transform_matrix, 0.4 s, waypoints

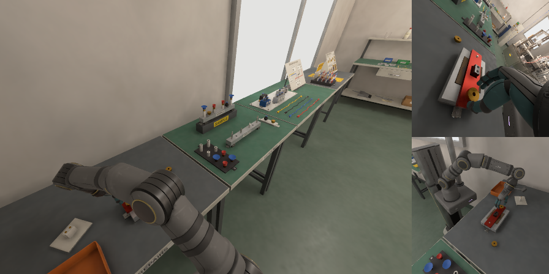R 478 159 79, 0 0 -100, -18 -98 0, 41, tips 13 13 104, 17 67 105, 4 67 106. Base. Camera 14 112 626, 69 -44 -58, -54 -84 0
matrix: 0.983 -0.181 -0.001 0.478 -0.181 -0.983 0.003 0.159 -0.001 -0.002 -1.000 0.079; gripper: 0.041; thumb: 0.013 0.013 0.104; index: 0.017 0.067 0.105; middle: 0.004 0.067 0.106
base: 0.000 0.000 0.000

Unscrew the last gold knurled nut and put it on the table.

matrix: 0.983 -0.182 0.001 0.479 -0.182 -0.983 0.003 0.159 0.000 -0.003 -1.000 0.065; gripper: 0.028; thumb: 0.013 0.018 0.104; index: 0.018 0.058 0.106; middle: 0.004 0.059 0.105
